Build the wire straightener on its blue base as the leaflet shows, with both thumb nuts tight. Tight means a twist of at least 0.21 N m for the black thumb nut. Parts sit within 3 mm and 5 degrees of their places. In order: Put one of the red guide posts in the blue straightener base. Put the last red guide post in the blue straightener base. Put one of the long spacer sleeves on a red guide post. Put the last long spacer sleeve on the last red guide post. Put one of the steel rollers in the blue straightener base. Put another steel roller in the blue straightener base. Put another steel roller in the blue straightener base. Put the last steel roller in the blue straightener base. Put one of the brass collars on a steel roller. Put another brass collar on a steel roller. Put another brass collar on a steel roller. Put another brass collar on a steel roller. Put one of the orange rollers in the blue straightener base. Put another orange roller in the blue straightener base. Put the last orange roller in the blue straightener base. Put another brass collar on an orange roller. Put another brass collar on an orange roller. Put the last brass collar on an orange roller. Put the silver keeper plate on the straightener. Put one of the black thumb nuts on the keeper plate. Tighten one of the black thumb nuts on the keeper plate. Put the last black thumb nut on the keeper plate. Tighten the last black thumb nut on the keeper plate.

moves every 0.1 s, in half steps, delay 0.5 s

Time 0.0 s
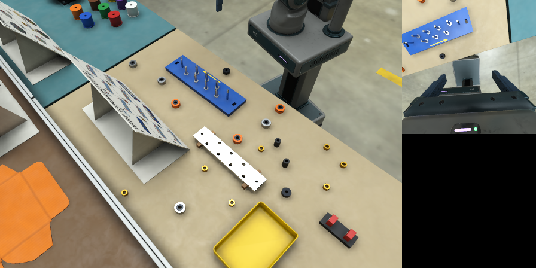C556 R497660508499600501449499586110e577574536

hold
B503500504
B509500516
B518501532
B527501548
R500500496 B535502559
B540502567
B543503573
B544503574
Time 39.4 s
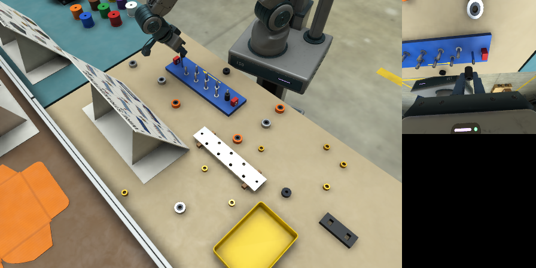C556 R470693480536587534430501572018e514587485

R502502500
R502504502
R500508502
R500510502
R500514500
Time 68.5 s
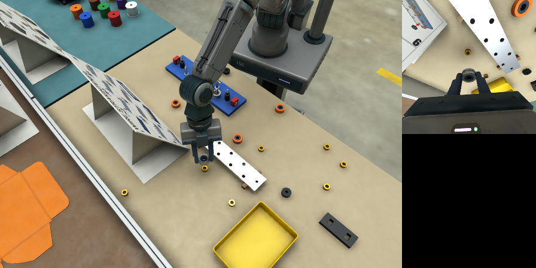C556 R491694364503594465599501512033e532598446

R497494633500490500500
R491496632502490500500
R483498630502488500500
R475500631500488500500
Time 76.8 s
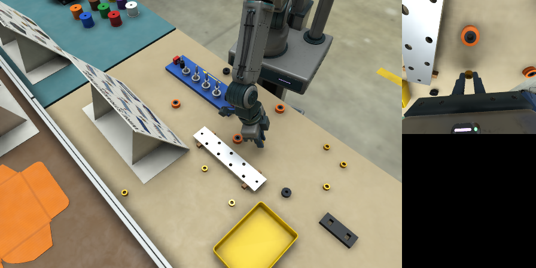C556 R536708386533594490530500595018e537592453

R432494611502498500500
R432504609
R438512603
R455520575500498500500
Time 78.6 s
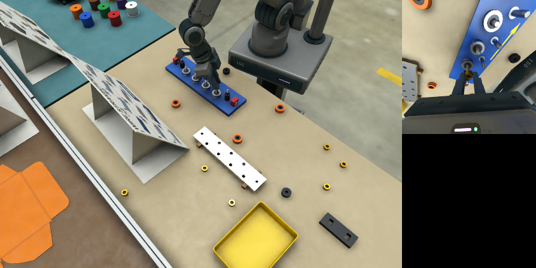C556 R502701442533594490527500596018e531580481

R500510500
R500504500
hold
hold
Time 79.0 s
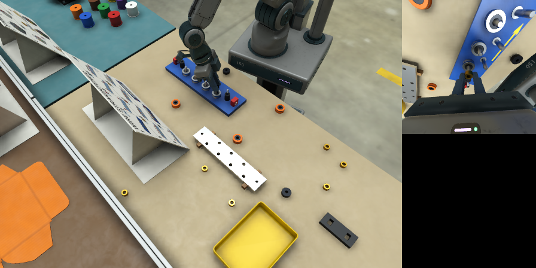C556 R502703441533594490527500596018e530581480

R500514500
R500526500
R500522500
R500510500500500500515
R498506500500500502506
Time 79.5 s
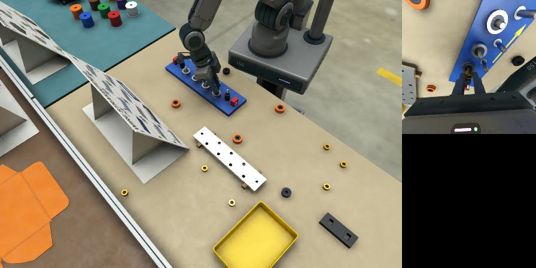C556 R502705441533594490527500596018e529582479

R498504500
R500500500500500500500
R502496500
R500476500
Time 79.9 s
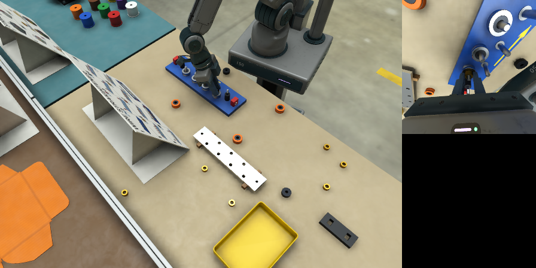C556 R502708441533594491527500596019e527583478

R500456496500500500509
R493450473500502502500
R488458443502506504500
R481474407503510506500
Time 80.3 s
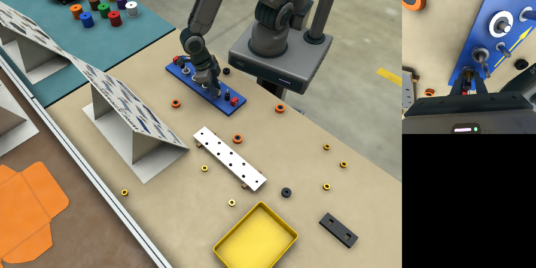C556 R502709441533594491527500596025e527583477

R476486382503512508500
R471494370503512508500
R471500368503512508500
R471504368503512508500e475542428
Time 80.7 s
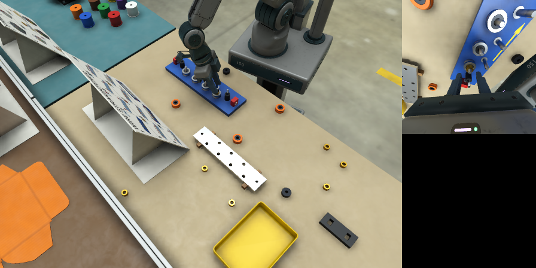C556 R502701439532594490528500596034e531581480

R473508368503512508500
R471512368503512508500
R471520370503510508500
R474534374503510508500
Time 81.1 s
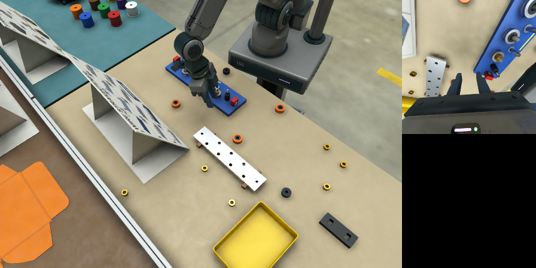C556 R497697416527596490535500593034e529585470

R475546388501510508500
R483554425
R490552463500504502500
R495532488
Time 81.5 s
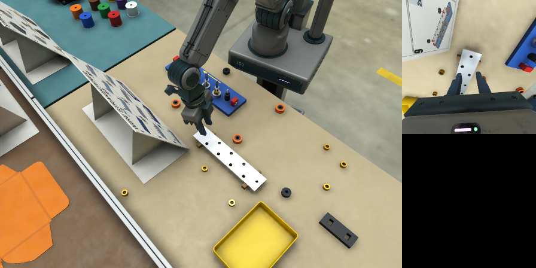C556 R491699389521597491543499590034e525595454

hold
hold
hold
R514506503
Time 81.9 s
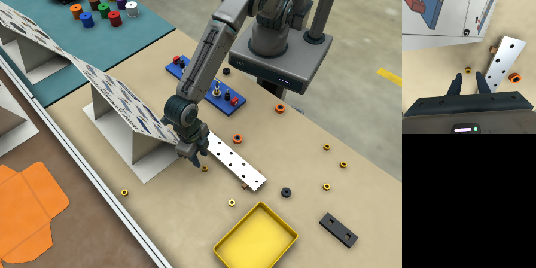C556 R487707366516598492548499587034e522611438

R526510503
R522522502
R506530499
R498526502
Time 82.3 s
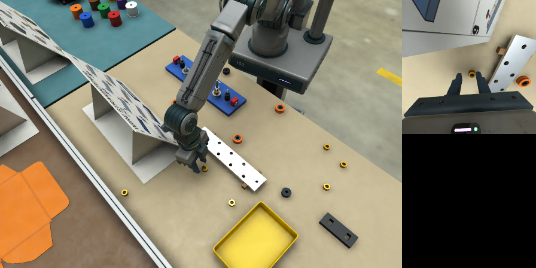C556 R486711365515598492549499587034e521614436

R498512502500500500467
hold
hold
hold
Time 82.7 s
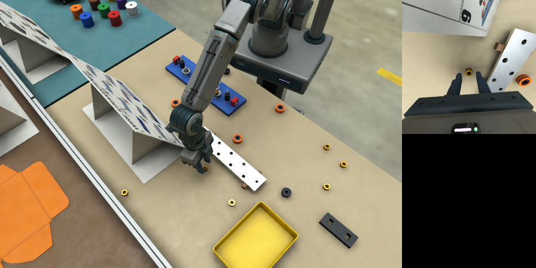C556 R490714365515598492549500587034e523613435

R500496500
R500476504
R501450514
R501432550498498500500
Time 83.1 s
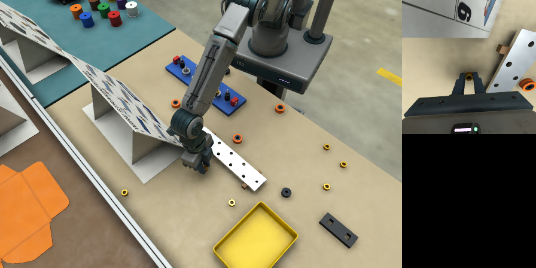C556 R490717366515598492549500587019e522615435

R502430586
R503442614500496500500
R504458626
R505472632502496500500
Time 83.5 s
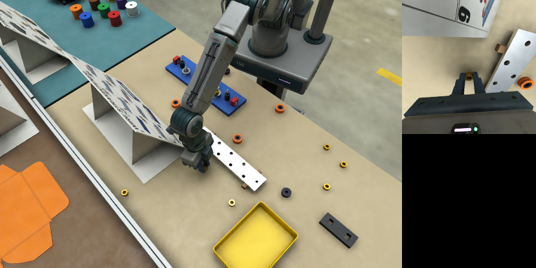C556 R490714366515598492549500587019e522614435

R503480636
R505486636502496500500
R505490634
R503494634502496500500
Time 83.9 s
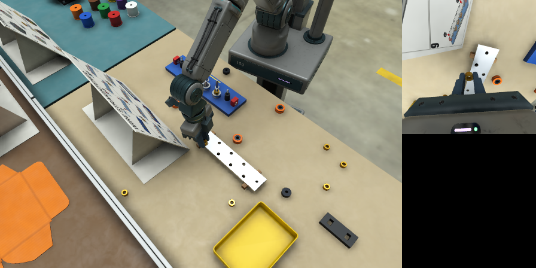C556 R490701385515598491548501588019e526599448

R503500636
R503506634
R502512624500498500500
R503520590
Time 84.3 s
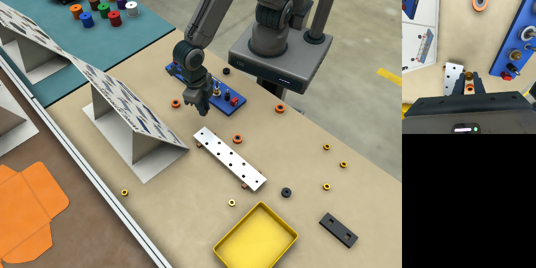C556 R491697413515598492546501589019e530586466

R501524554502498500500
R500518524
R499510512
R499504506
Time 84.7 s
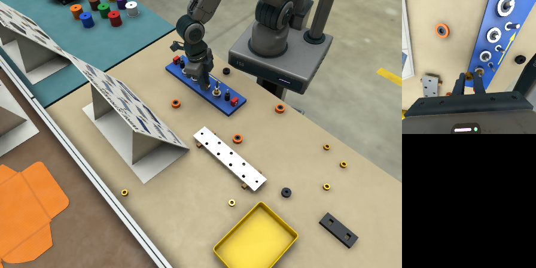C556 R491697441515598492545500590019e535579481

hold
hold
hold
R502502498
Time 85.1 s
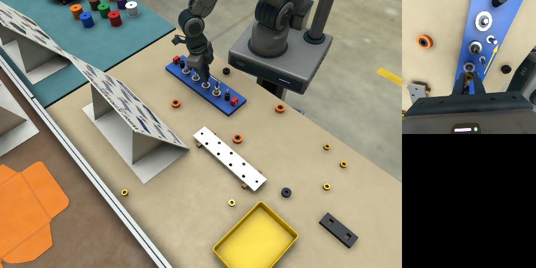C556 R492701451516598493543500590019e535578485

hold
R500506498
R498508500
R498510500
R498510500
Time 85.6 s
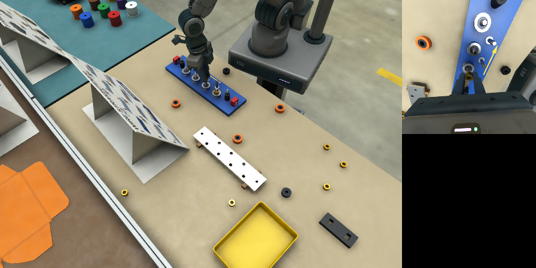C556 R492702452516599493543500590019e535578485

R500508500
R500506500
R500504500
hold
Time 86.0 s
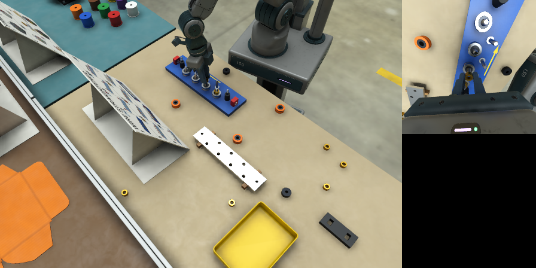C556 R492703451516599493543500590019e534579484

hold
hold
R500514500
R500526500
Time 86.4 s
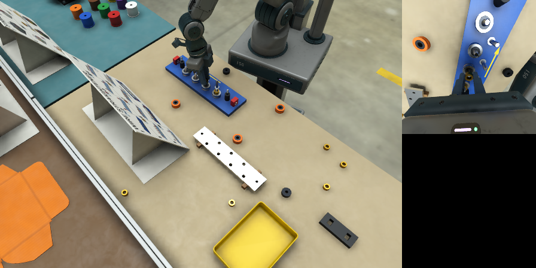C556 R491705451516599493543500590019e533579483

R500522500
R500510500500500500515
R500502500498500500506
R500502500
hold
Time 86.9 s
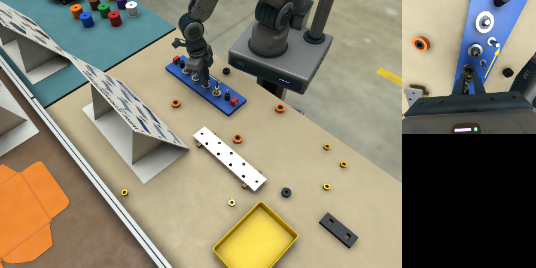C556 R492706451516599493543500590019e532580482

R500496500
R500478500
R500458496
R506452477500500498500
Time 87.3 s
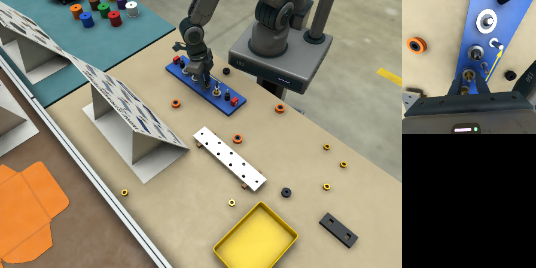C556 R492709451516598492543500590025e530581481

R511462449500500496509
R514474412497502492500
R519482386495502488500
R522490371495502488500
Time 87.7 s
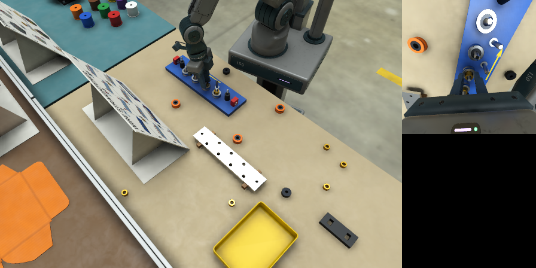C556 R492707451516598492543500590025e531580482

R523494369495502488500
R523496367493502489500
R521498369493502489500
R521500369493502491500
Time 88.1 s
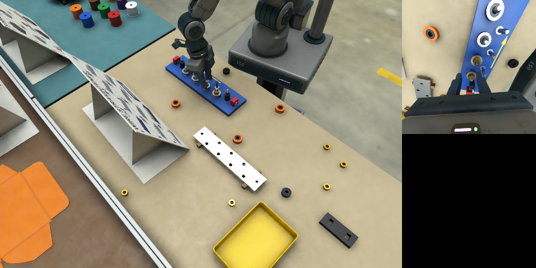C556 R493699441518598491544500590034e534579482

R521502367493504491500
R521504367493504489500
R519506368493502489500
R519508368493502491500
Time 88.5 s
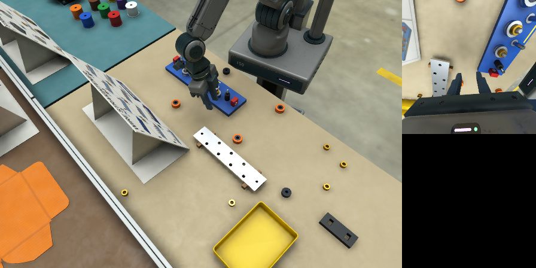C556 R498697414526596487545499589034e530584470

R521510369493502491500
R521514369493502491500
R518520372493502491500
R516532376493504493500
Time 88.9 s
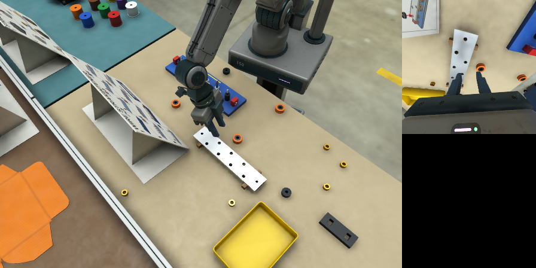C556 R503698386533593483547499588034e526593456

R515544388495504492500
R511550423495502494500
R504548459
R499528486
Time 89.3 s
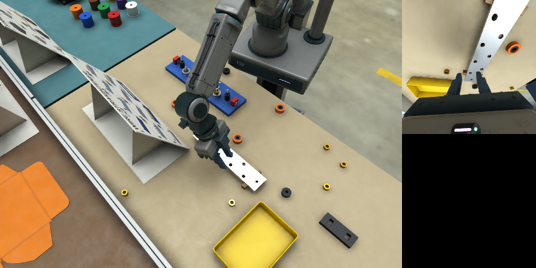C556 R508700359539590479548499588034e523608440

hold
hold
hold
R500500500
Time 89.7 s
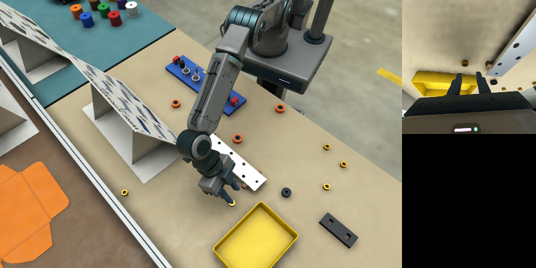C556 R511708336544587477549499587034e521629426

R500502500
R500516502
R499528506
R498526504
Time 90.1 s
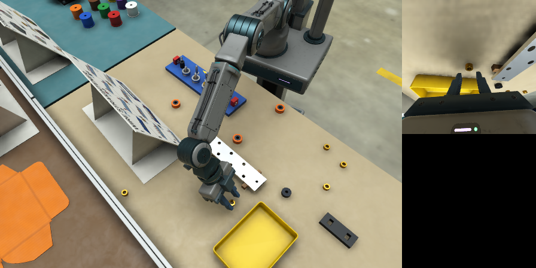C556 R511712335544587476549500587034e520632425

R498512502500500500466
hold
hold
hold
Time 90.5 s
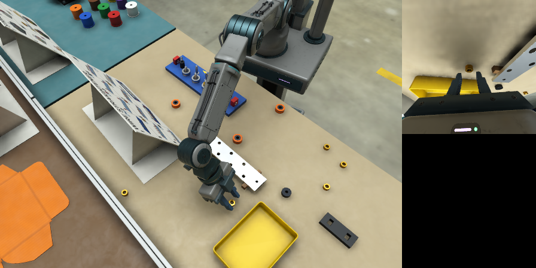C556 R511714335544587475549500587034e520632425

R500496502
R499474506
R496452517
R487438552
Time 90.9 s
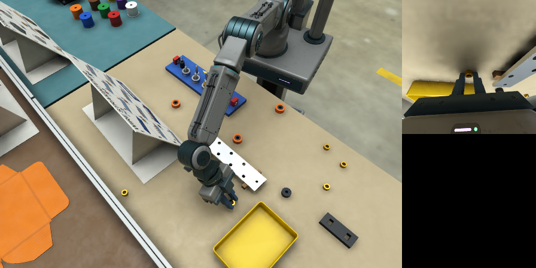C556 R511717335544587476549500587019e520634425

R481438590500498500500
R475446615
R474462625
R472474627502496500500
R470478629
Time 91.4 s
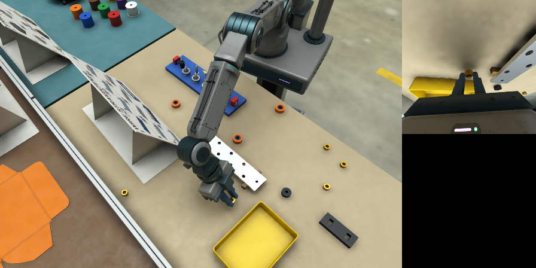C556 R511712337544587475549500587019e520630426

R471484631
R473488631500498500500
R471490631500496500500
R471492631
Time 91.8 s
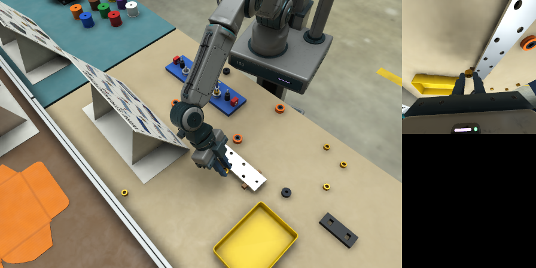C556 R506701358544587475549501587019e519609441

R471494631
R470496629502498500500
R468496630
R469498632502496500500
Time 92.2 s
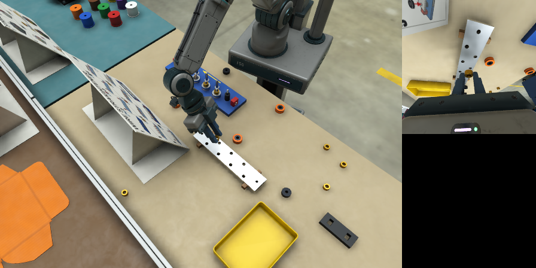C556 R500697385544587476547501588019e519596457

R471502631
R470506629
R470508627500498500500
R471514619
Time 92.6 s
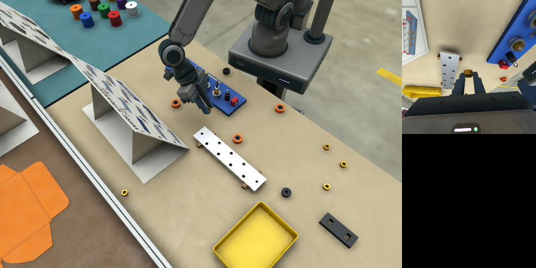C556 R494695413544587476546501589019e520588471

R479518589
R487522554
R492518525502498500500
R497510512
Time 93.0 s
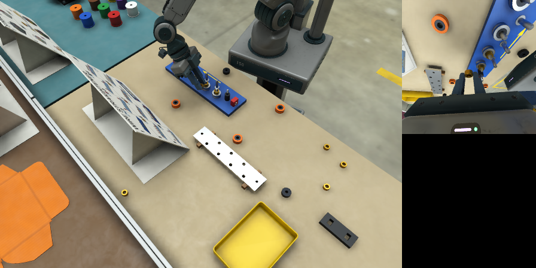C556 R488696440545587478544500590019e520584481

hold
hold
R498500500
hold
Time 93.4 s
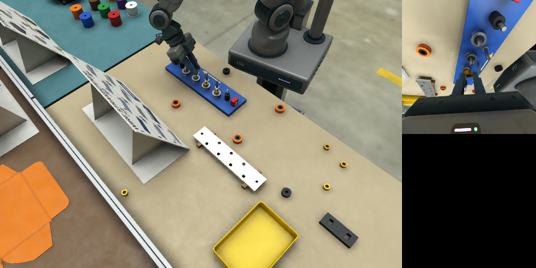C556 R483699459545587478544500590019e517585487

R500500500
hold
R498502500
R496506504
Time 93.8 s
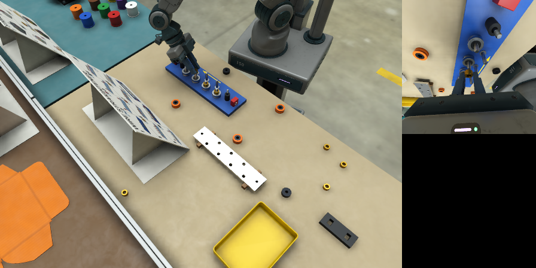C556 R483700461545587479543500590019e516585487

R497508506
R498510504
R498512500
R500514500
R500514500
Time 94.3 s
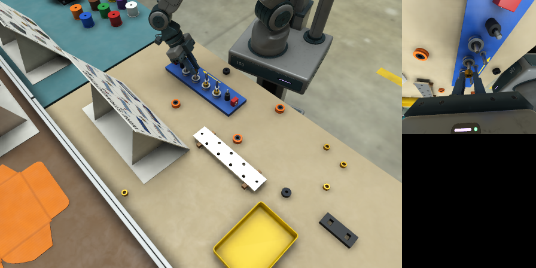C556 R483701461545587479543500590019e516585487

hold
hold
hold
R502516500
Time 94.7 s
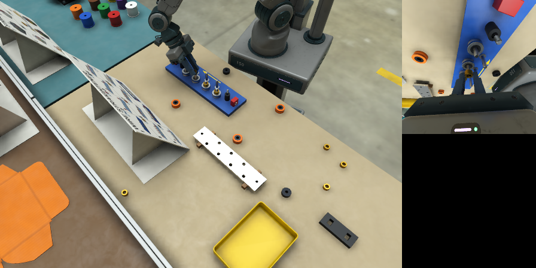C556 R482702462545586479543500590019e514586486

R502528500
R502530500
R502524500502500500514
R500520500502500502507
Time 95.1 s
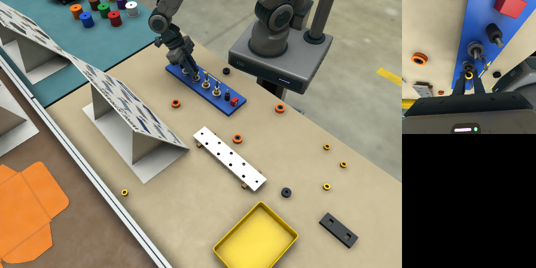C556 R482704462545587478543500590018e513587486

R500506500
R502478500
R502462500
R507466491
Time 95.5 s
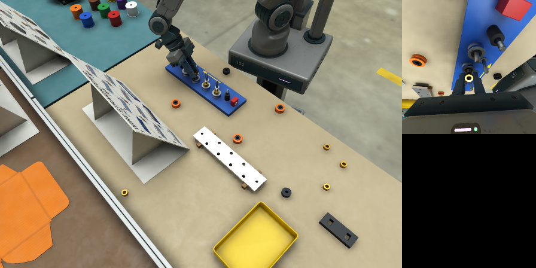C556 R482706462546586478543500590021e511588486

R518476480500498498500
R544480460500492496500
R569476441498484496509
R588478429498478498500
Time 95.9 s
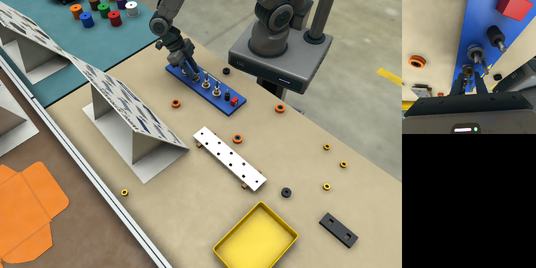C556 R482706462545587478543500590025e511588485

R597482424500476498500
R601488424500474496500
R601492428500474496500
R601496428500476498500
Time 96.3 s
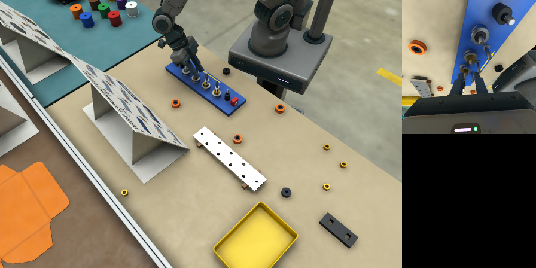C556 R488700456547586480540500592025e517585485

R601500428500478500500
R604504430498478500500
R602508430498480500500
R602512432500482500500
